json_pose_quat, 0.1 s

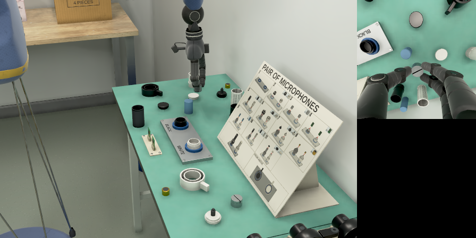R 756 -51 905, 7 -4 -100, 51 86 0, 21, tips 0 -23 177, 15 21 178, -15 20 178. Base. Camera 137 -1417 1576, 32 82 -48, 93 -37 0
{"arm": {"position": [0.756, -0.051, 0.905], "rotation": [0.038, 0.263, 0.964, -0.013], "gripper": 0.021, "thumb": [0.000, -0.023, 0.177], "index": [0.015, 0.021, 0.178], "middle": [-0.015, 0.020, 0.178]}, "base": [0.000, 0.000, 0.000]}

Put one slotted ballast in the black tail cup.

{"arm": {"position": [0.715, -0.092, 0.906], "rotation": [0.029, 0.277, 0.960, -0.017], "gripper": 0.006, "thumb": [0.000, -0.014, 0.174], "index": [0.015, 0.012, 0.175], "middle": [-0.015, 0.014, 0.176]}}
